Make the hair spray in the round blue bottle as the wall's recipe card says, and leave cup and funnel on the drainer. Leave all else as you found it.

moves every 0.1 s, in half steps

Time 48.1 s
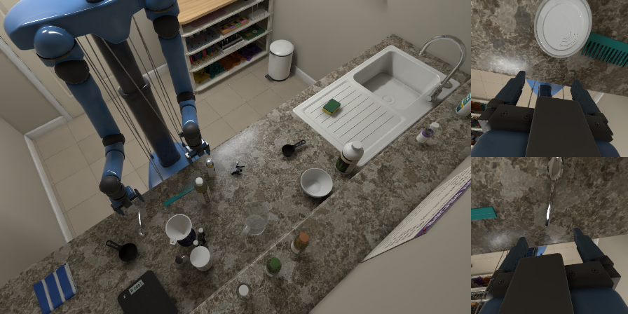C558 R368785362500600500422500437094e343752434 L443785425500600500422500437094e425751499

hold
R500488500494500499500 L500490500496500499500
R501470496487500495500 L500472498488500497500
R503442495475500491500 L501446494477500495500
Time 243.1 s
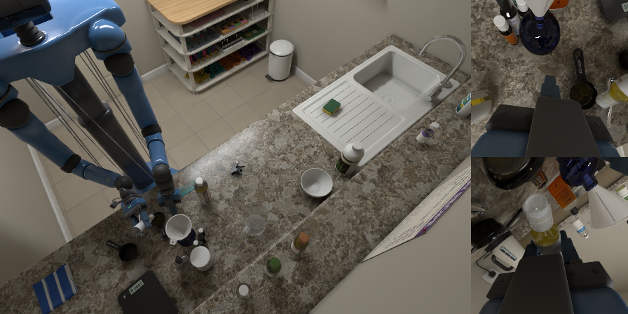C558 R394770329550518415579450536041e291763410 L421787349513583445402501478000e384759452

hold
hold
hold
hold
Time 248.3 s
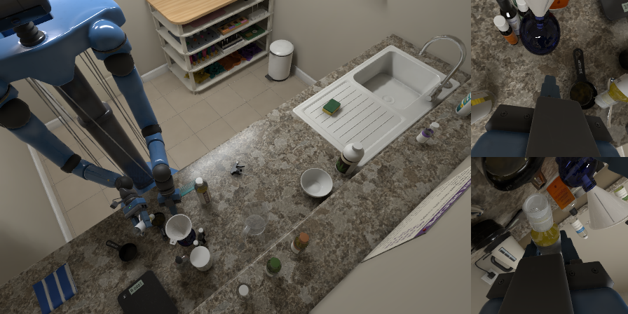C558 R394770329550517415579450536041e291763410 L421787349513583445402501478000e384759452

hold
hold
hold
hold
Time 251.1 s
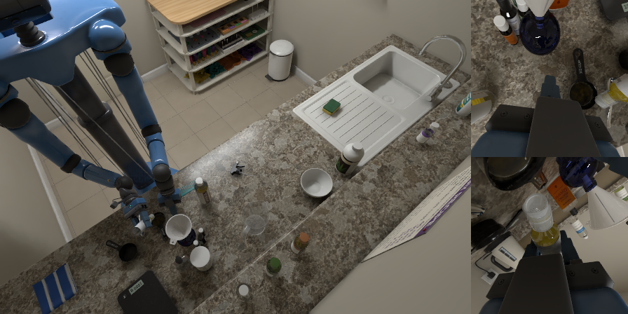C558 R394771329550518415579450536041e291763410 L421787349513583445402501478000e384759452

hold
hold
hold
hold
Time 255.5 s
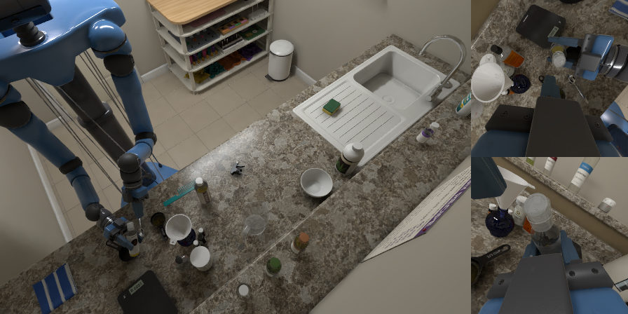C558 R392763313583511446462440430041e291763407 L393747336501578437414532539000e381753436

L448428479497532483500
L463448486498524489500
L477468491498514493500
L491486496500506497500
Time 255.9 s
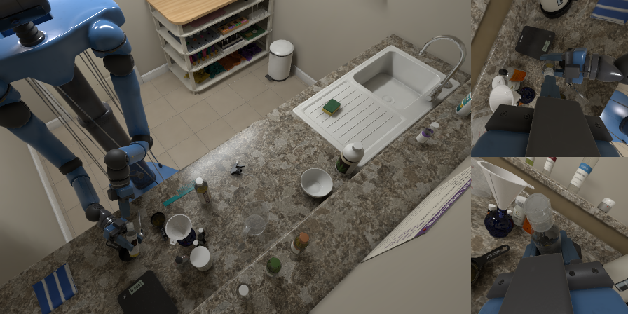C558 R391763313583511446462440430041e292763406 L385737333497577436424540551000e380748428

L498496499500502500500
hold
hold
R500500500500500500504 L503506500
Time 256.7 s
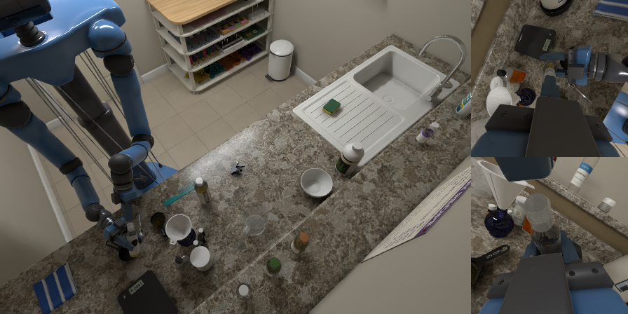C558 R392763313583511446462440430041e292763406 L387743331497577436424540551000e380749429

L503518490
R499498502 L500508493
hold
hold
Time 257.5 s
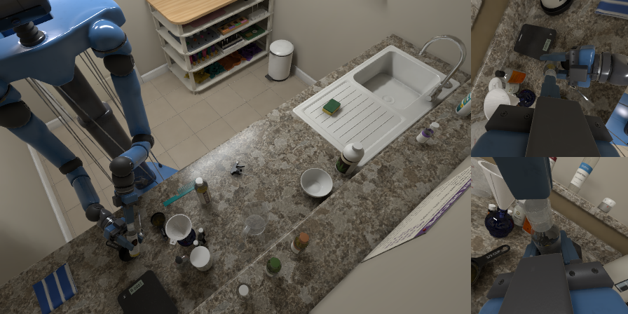C558 R392763313583511446462440430041e292763406 L388745330497576436424540551000e380750430

L499506494
L499506494
L499508494
L499510492
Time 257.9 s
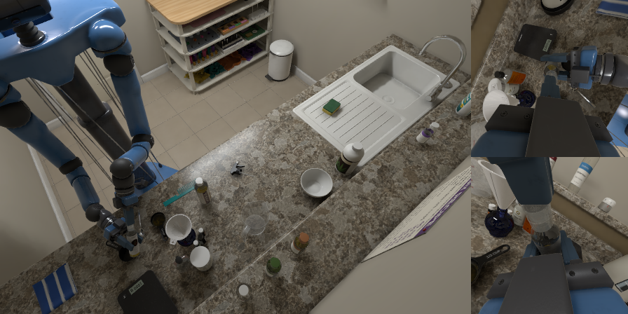C558 R391763313583511446462440430041e292763406 L388746329497576435424540551000e380749429

L498510493500502500500
L497510490
L497514490
R500498503 L499498502
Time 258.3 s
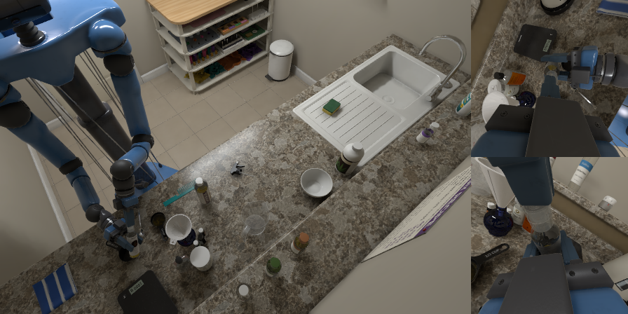C558 R391764312583511446462440430041e292763406 L388747328497576436424541551000e380749429

R500496503
hold
hold
hold
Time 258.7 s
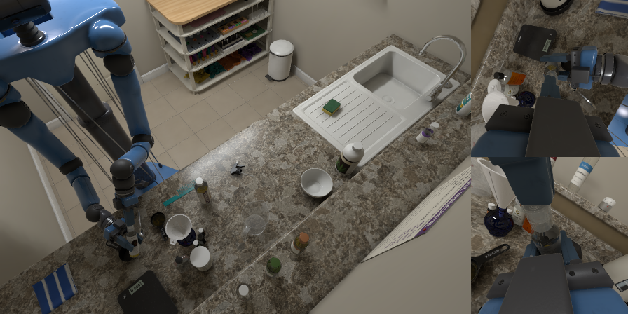C558 R391764312583511446462440430041e292763406 L388746328497576435425540552000e380749429

hold
L499490512
L499478522500500500540
L502472534500498503540
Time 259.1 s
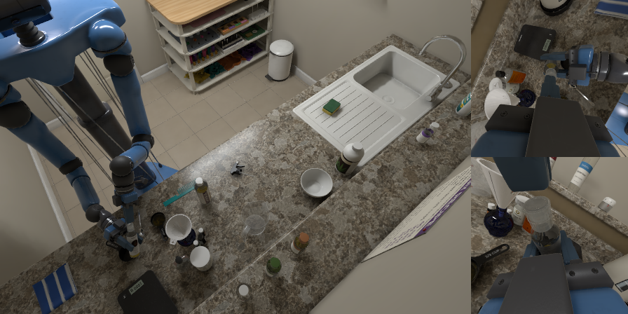C558 R391764312583511446462440430041e292763406 L388743331497576435424540551000e380750430

L507480545500496507540
L515520551497492515540
L524564552495486524540
L528586553495484526540
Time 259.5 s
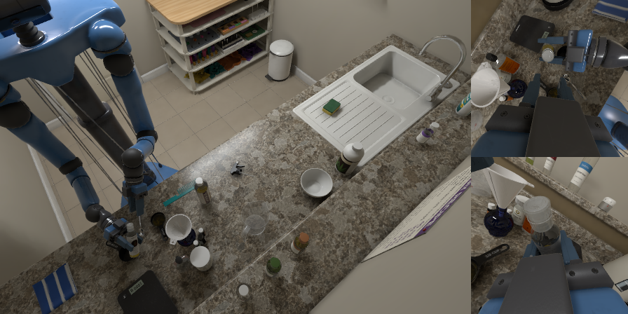C558 R391764312583511446462440430041e292763406 L392751342492574433416531544044e382755441

L528586553494484528540
L526588552494484528538
L526588552494484528500
L526586549496484529500
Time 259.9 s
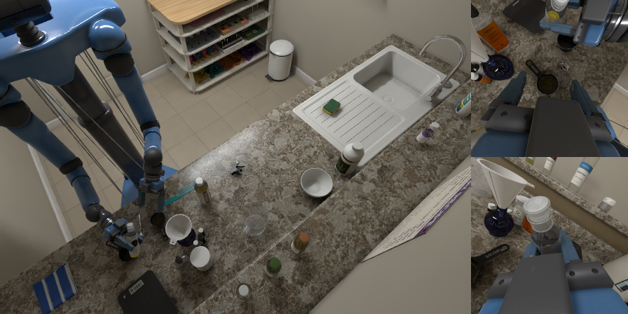C558 R391764312583511446462440430041e292763406 L398770354485568429406512532090e379761461

L524582548495484526500
L520564537496488519500
L514542525498492513500
L508520513
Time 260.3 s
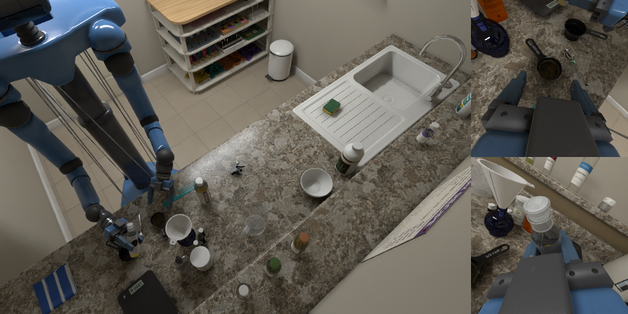C558 R391763313583511446462440430041e292763406 L401783361481564426403500524090e376763473

L502506504
hold
hold
L498506493
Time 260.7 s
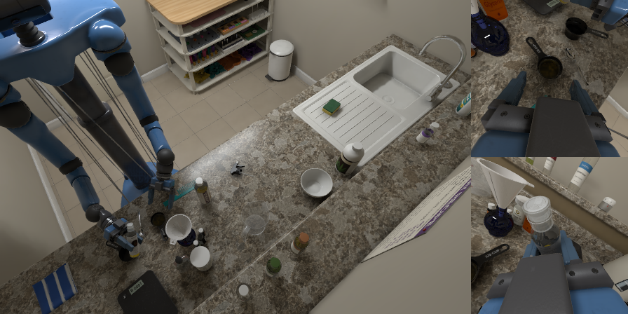C558 R391764312583511446462440430041e292763406 L401783361482564426403500524090e375763473

L496512485
L492522474
L489528464500498500500
L487532461
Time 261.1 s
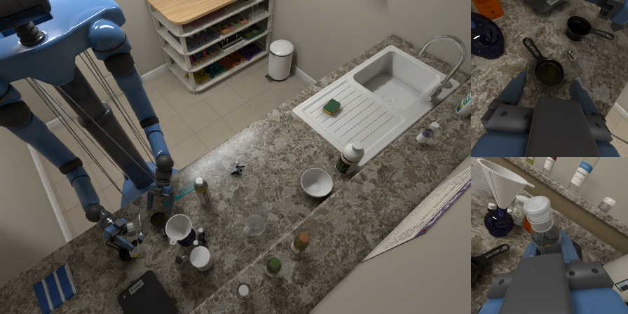C558 R391764312583511446462440430041e292763406 L400788354482565426403500524090e377762470

L490534463
L493528470
L493520475
L495512484
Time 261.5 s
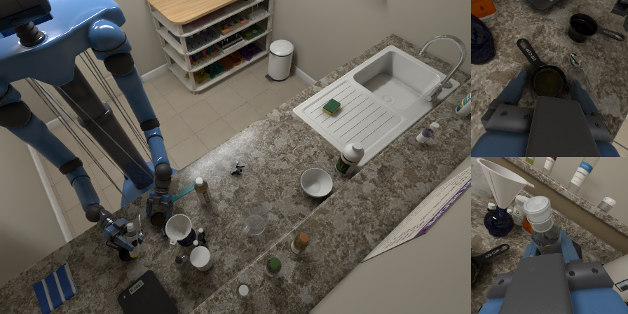C558 R391764312583511446462440430041e292763406 L398794348482565426403500524090e378762465

L499506492
L500504497
hold
hold
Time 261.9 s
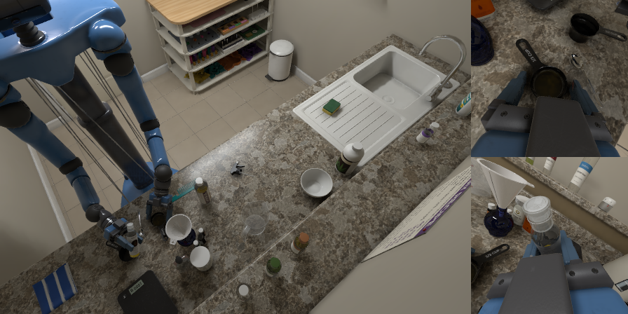C558 R391764312583511446462440430041e292763406 L398795347482565426403500524090e378762465

hold
hold
hold
hold
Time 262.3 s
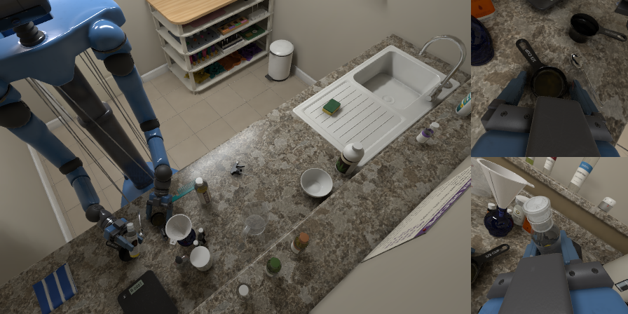C558 R391764312583511446462440430041e292763406 L398795347482565426403500524090e378762465

L499498502500500500497
L499498502500500500496
L500500500
hold
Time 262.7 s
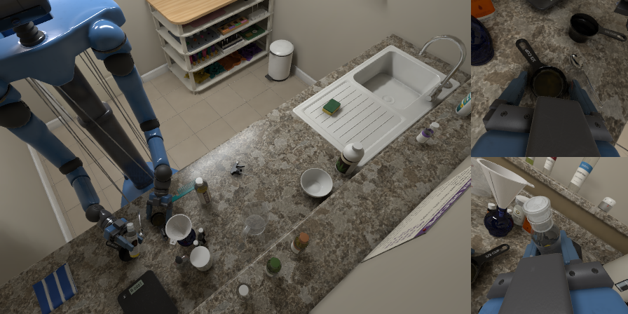C558 R391764312583511446462440430041e292763406 L398795347482565426403500524086e378762465

L500500500500500500497
hold
L500498500500500500497
hold
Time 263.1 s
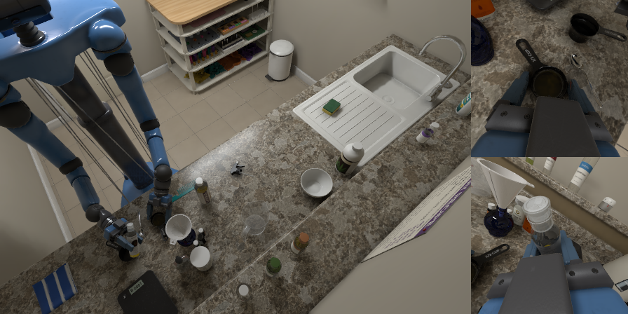C558 R391764312583511446462440430041e292763406 L398795347482565426403500524081e378762465

L500500500500500500497
hold
L500500500500500500497
hold
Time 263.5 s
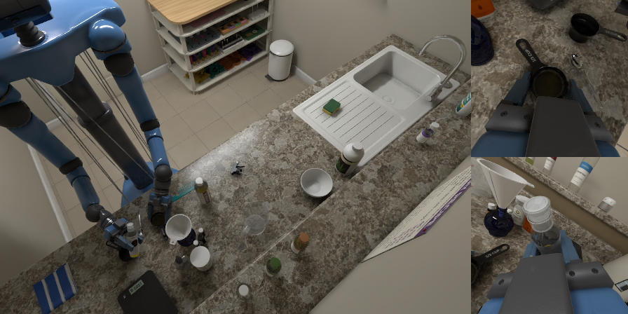C558 R391764312583511446462440430041e292763406 L398795347482565426403500524075e378762464

L499498502500500500497
hold
L500500500500500500497
L500500500
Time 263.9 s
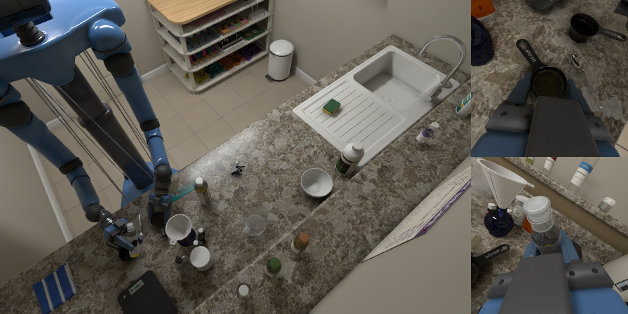C558 R391764312583511446462440430041e292763406 L398795347482565426403500524069e378762465

L500500500500500500497
hold
hold
hold
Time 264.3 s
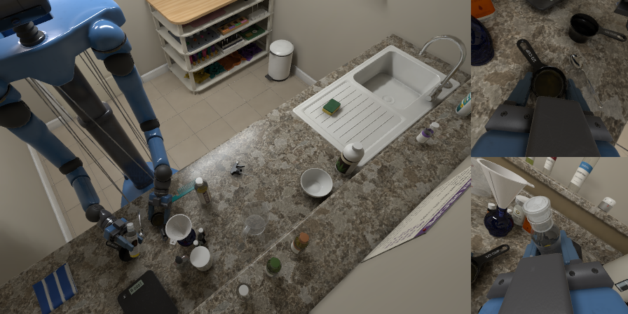C558 R391764312583511446462440430041e292763406 L398795347482565426403500524068e378762465

hold
hold
L500490500
L500476500
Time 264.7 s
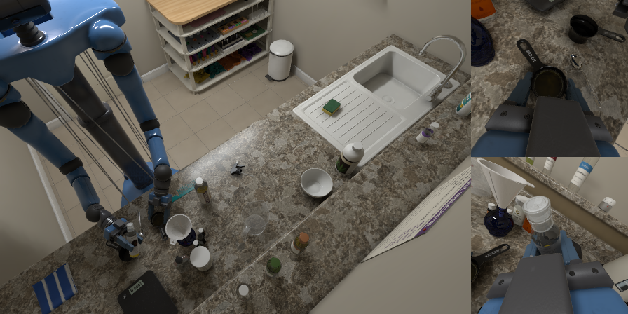C558 R391764312583511446462440430041e292763406 L398793347482565426403500524068e378762465

L500458500
L499444502
L499436504
L497432508
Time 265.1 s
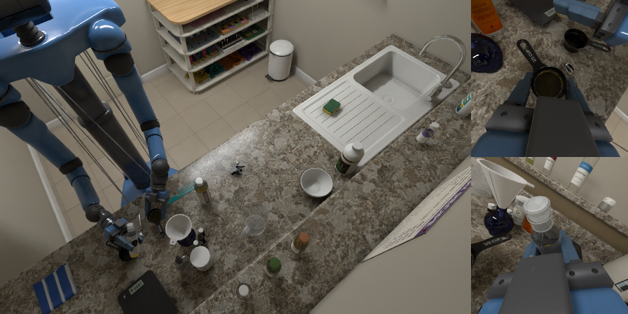C558 R391764312583511446462440430041e292763406 L398781348482565426403500524068e379762464

L496428512
L494428515
L494428515
L494428515
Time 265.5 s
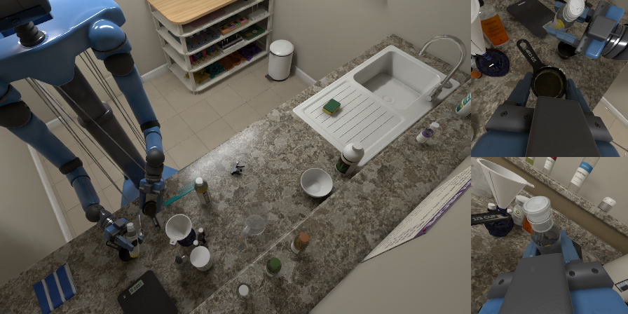C558 R391764312583511446462440430041e292763406 L396765351482565426403500523068e379761462

L494426515
L494428518
L495428516
L498430513
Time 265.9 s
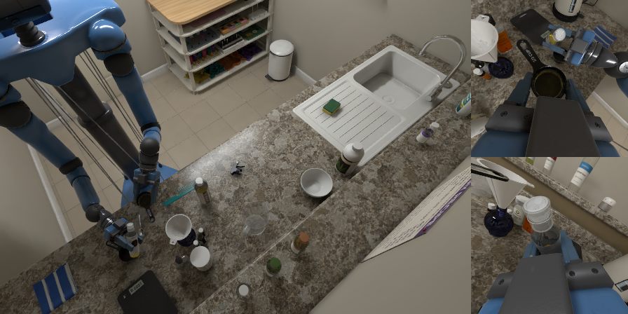C558 R391764312583511446462440430041e292763406 L395749355482565426403500523068e381760458

L504438508
L512446507
L522454501
L530462493
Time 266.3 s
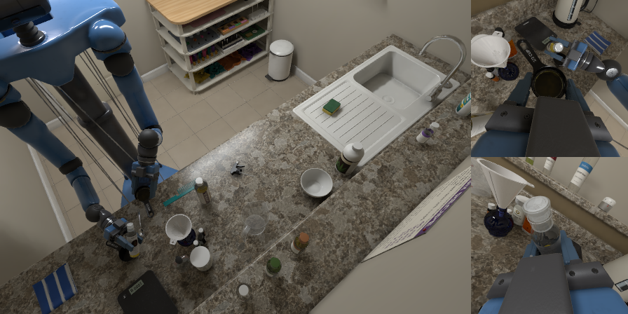C558 R391764312583511446462440430041e292763406 L399738355482565426403500524068e385758450

L541472488
L549480484500502500500
L558490478
L565496473
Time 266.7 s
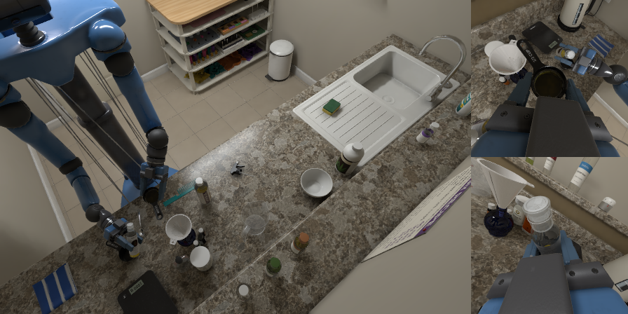C558 R391764312583511446462440430041e292763406 L410735351481565426403500525068e392754443

L565500469
L564502467
L562506466
L560510462
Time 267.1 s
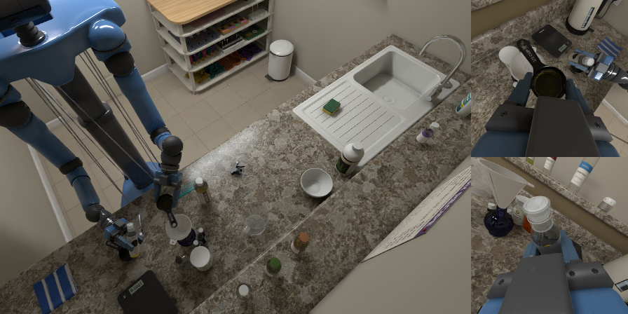C558 R391764312583511446462440430041e292763406 L425736344481565426403500525068e400750438

L556514457
L555516456
L552520454
L549520454
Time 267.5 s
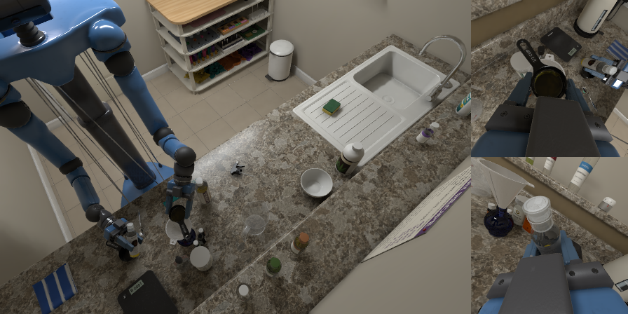C558 R391764312583511446462440430041e292763406 L435739335481565426403500525068e406744432

L537514463503500492500
L525508476505500486500
R499498502 L511502488503498490500
L502500497
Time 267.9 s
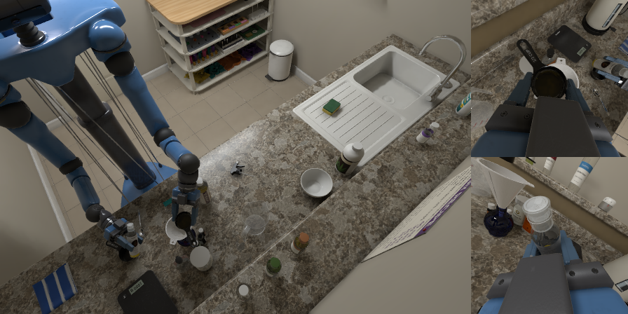C558 R391764312583511446462440430041e292763406 L442742329485568428403505524068e409740428

L498498499501500498500
hold
L499500502
hold
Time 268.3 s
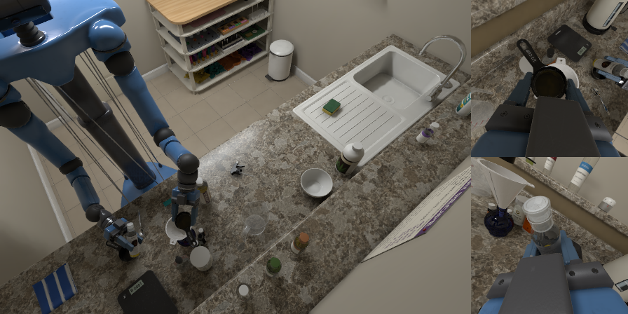C558 R391764313583511446462440430041e292763406 L441742329486568428403506525068e409740428

hold
hold
hold
L499494502505500486500
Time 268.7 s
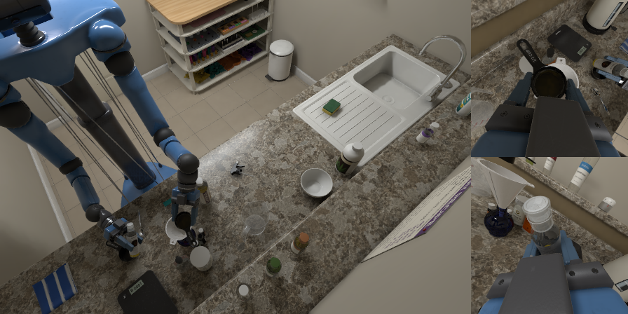C558 R391764313583511446462440430041e292763406 L441742329486569429403507525068e409740428

L499492502510500473500
L500492500514500468500
L498492499515500466500
L498492499514500468500
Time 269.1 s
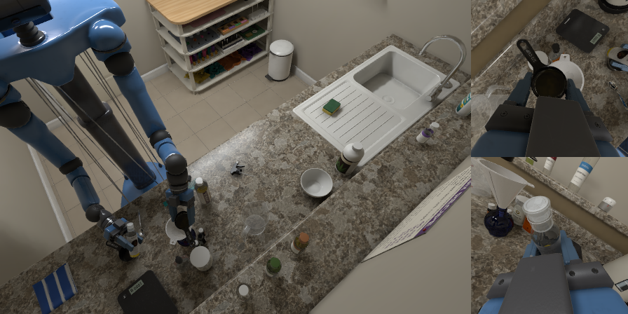C558 R391764312583511446462440430041e292763406 L441740329504577436408528527068e405739424

L499494502514500468500
L499494502513500469500
L497494500514500471500
L497496500514498471500
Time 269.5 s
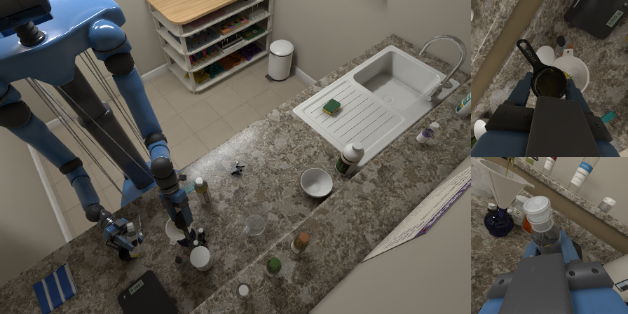C558 R391764313583511446462440430041e292763406 L441739329523580444416545531068e401739421

L497496498511498471500
L497496498511500471500
L496496499513500472500
L496498499513500472500
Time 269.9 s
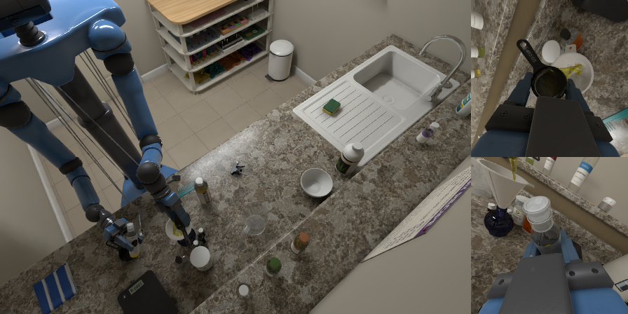C558 R391764312583511446462440430041e292763406 L440738328540578452427559535068e395739418

L496498499513500472500
L494498498513500472500
L494498498511500471500
L494498498511500471500
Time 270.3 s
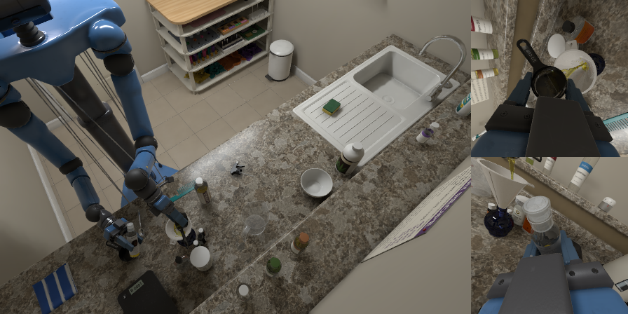C558 R391764312583511446462440430041e292763406 L439738328556572459442570542068e390739417

L491500498513500469500
L491500498513500469500
L492500497513500469500
L492500497513500469500
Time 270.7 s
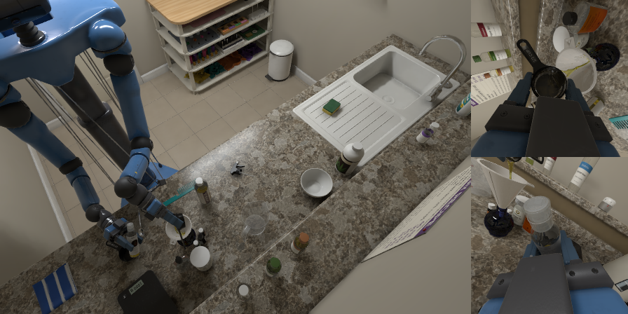C558 R391764313583511446462440430041e292763406 L438738327572561465459577549068e384740417

L491500496514500468500
L491500496514498468500
L490500497514498468500
L490498497515500466500
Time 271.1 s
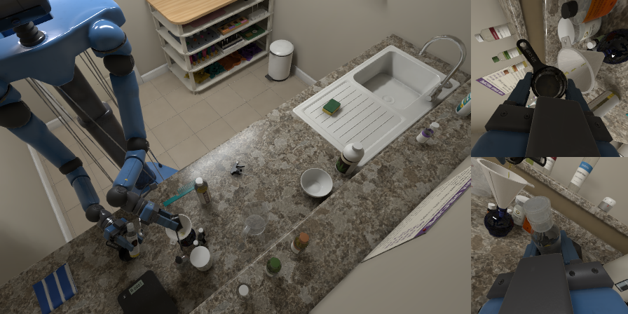C558 R391764312583511446462440430041e292763406 L436739326585544472478579557068e379741417

L488496496515500466500
L488496496515500466500
L488498496515500466500
L491498496513500472500
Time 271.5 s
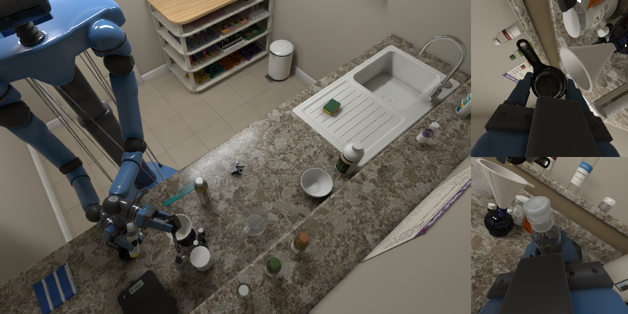C558 R391764313583511446462440430041e292763406 L433738325594525476497575566068e376741417

L492498497509500482500
hold
hold
hold
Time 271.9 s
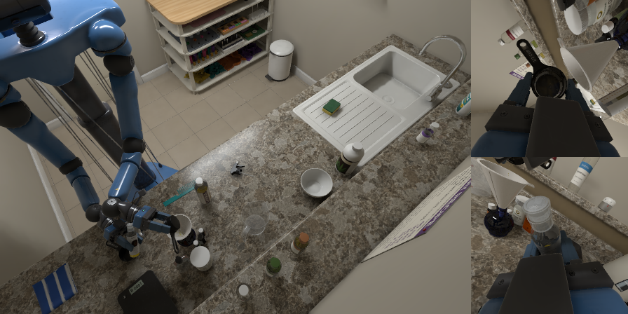C558 R391764312583511446462440430041e292763406 L432738325595520476502573568068e375741417

hold
hold
L502500501
hold
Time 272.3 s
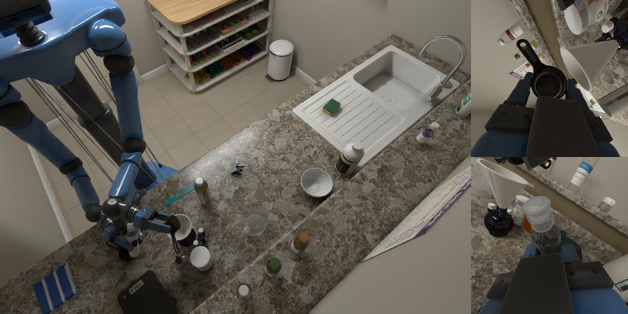C558 R391764312583511446462440430041e292763406 L433738325595520476502573568068e375741417

hold
hold
hold
hold
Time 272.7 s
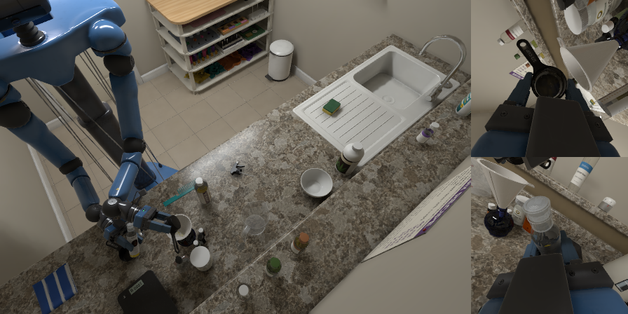C558 R391764313583511446462440430041e292763406 L433738325595520476501573568068e375741417

hold
hold
hold
hold
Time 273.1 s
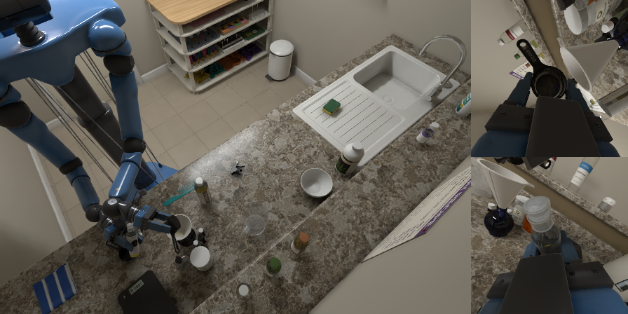C558 R391764313583511446462440430041e292763406 L433738325595520476501573568068e375741417

hold
hold
hold
hold
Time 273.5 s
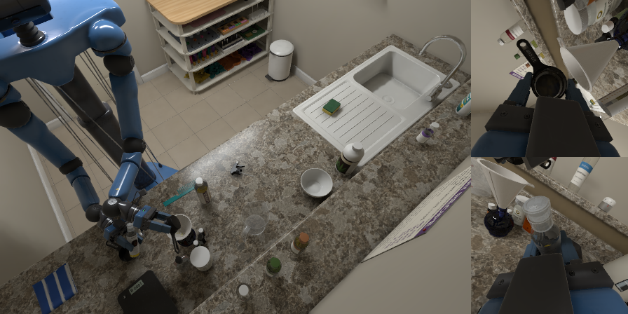C558 R391764313583511446462440430041e292763406 L433738325595520476501573568068e375741417

hold
hold
hold
hold
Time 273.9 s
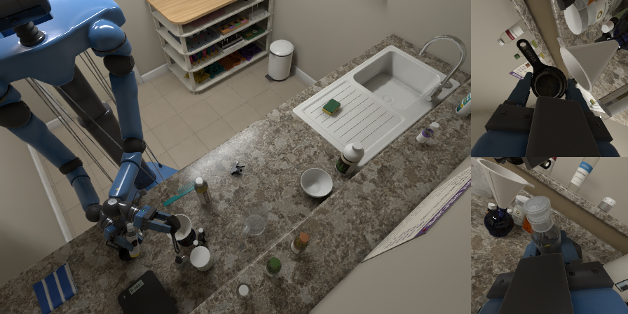C558 R391764313583511446462440430041e292763406 L433738325595520476501573568068e375741417

hold
hold
hold
hold
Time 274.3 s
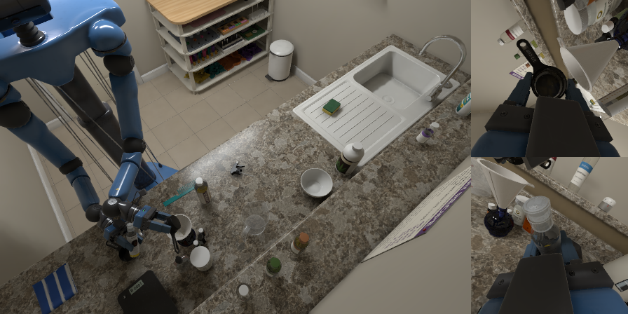C558 R391764313583511446462440430041e292763406 L433738325595520476501573568068e375741417

hold
hold
hold
hold
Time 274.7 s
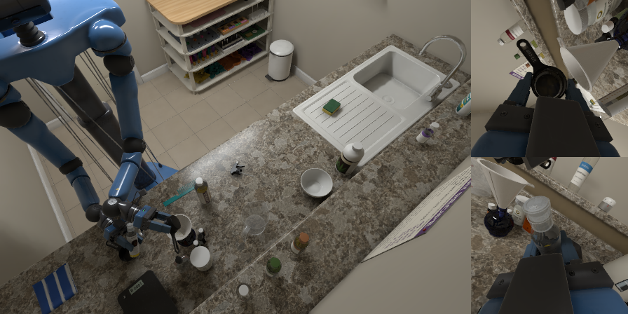C558 R391764313583511446462440430041e292763406 L433738325595520476501573568068e375741417

hold
hold
hold
hold
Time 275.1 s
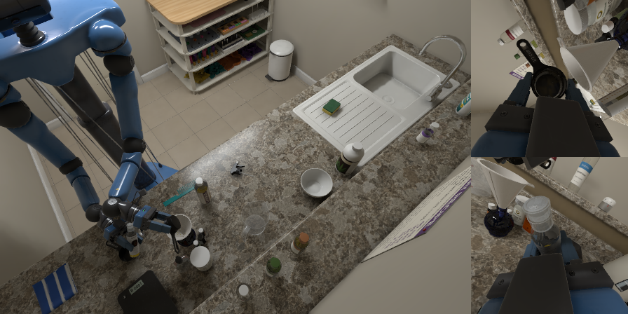C558 R391764313583511446462440430041e292763406 L433738325595520476501573568068e375741417

hold
hold
hold
hold
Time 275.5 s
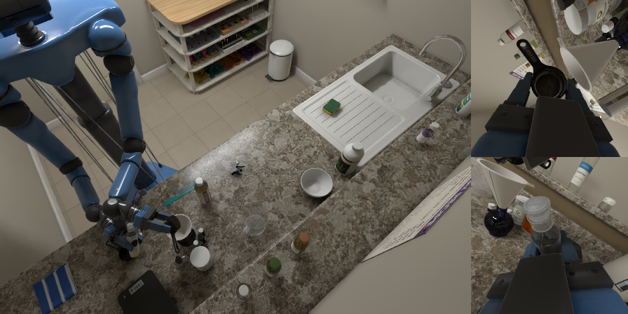C558 R391764313583511446462440430041e292763406 L433738325595520476501573568068e375741417

hold
hold
hold
L500500503
